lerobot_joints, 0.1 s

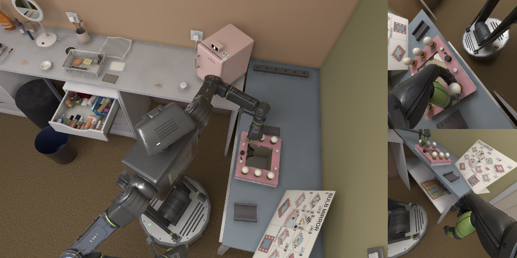R joints -40 57 21 135 86 -61 -24, 235 -242 120, -18 20 -96, 65 76 3, 26, tips 15 18 124, 15 75 126, 6 43 74, -10 40 66, -21 39 59. L joints -37 58 33 112 78 -86 -69, 241 468 83, -12 35 -93, -29 88 37, 28, tips 17 -25 124, 24 -67 124, 6 -68 124, -10 -41 58, -21 -40 53. Torso joints 444. Base. Camera 367 -319 1441, -26 41 -87, 84 54 0
{"right_j1.pos": -40.4, "right_j2.pos": 56.9, "right_j3.pos": 21.1, "right_j4.pos": 135.1, "right_j5.pos": 85.7, "right_j6.pos": -61.4, "right_j7.pos": -24.5, "right_grip.pos": 28, "right_thumb_x.pos": 14.8, "right_thumb_y.pos": 18.0, "right_thumb_z.pos": 124.3, "right_index_x.pos": 15.0, "right_index_y.pos": 75.4, "right_index_z.pos": 125.7, "right_middle_x.pos": 6.4, "right_middle_y.pos": 43.4, "right_middle_z.pos": 74.0, "right_ring_x.pos": -9.9, "right_ring_y.pos": 39.7, "right_ring_z.pos": 65.7, "right_little_x.pos": -21.0, "right_little_y.pos": 39.2, "right_little_z.pos": 59.4, "left_j1.pos": -37.4, "left_j2.pos": 57.7, "left_j3.pos": 32.8, "left_j4.pos": 112.3, "left_j5.pos": 77.7, "left_j6.pos": -86.3, "left_j7.pos": -68.8, "left_grip.pos": 29, "left_thumb_x.pos": 16.8, "left_thumb_y.pos": -25.1, "left_thumb_z.pos": 123.9, "left_index_x.pos": 23.7, "left_index_y.pos": -67.3, "left_index_z.pos": 124.2, "left_middle_x.pos": 6.0, "left_middle_y.pos": -68.0, "left_middle_z.pos": 124.0, "left_ring_x.pos": -9.5, "left_ring_y.pos": -41.1, "left_ring_z.pos": 57.7, "left_little_x.pos": -21.2, "left_little_y.pos": -39.9, "left_little_z.pos": 52.5, "t1.pos": 443.8, "forward.pos": 0.0, "left.pos": 0.0, "turn_left.pos": 0.0}

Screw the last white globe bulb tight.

{"right_j1.pos": -40.5, "right_j2.pos": 56.9, "right_j3.pos": 21.2, "right_j4.pos": 135.0, "right_j5.pos": 85.7, "right_j6.pos": -61.4, "right_j7.pos": -24.5, "right_grip.pos": 27, "right_thumb_x.pos": 14.8, "right_thumb_y.pos": 17.5, "right_thumb_z.pos": 124.3, "right_index_x.pos": 15.0, "right_index_y.pos": 75.1, "right_index_z.pos": 125.7, "right_middle_x.pos": 6.4, "right_middle_y.pos": 43.4, "right_middle_z.pos": 74.2, "right_ring_x.pos": -9.9, "right_ring_y.pos": 39.8, "right_ring_z.pos": 65.8, "right_little_x.pos": -21.6, "right_little_y.pos": 39.2, "right_little_z.pos": 59.0, "left_j1.pos": -37.6, "left_j2.pos": 59.7, "left_j3.pos": 31.5, "left_j4.pos": 111.9, "left_j5.pos": 79.8, "left_j6.pos": -87.4, "left_j7.pos": -77.8, "left_grip.pos": 13, "left_thumb_x.pos": 16.7, "left_thumb_y.pos": -50.5, "left_thumb_z.pos": 115.7, "left_index_x.pos": 22.4, "left_index_y.pos": -57.4, "left_index_z.pos": 121.3, "left_middle_x.pos": 5.9, "left_middle_y.pos": -58.1, "left_middle_z.pos": 120.6, "left_ring_x.pos": -9.6, "left_ring_y.pos": -41.2, "left_ring_z.pos": 57.5, "left_little_x.pos": -21.2, "left_little_y.pos": -40.8, "left_little_z.pos": 51.5, "t1.pos": 443.8, "forward.pos": 0.0, "left.pos": 0.0, "turn_left.pos": 0.0}
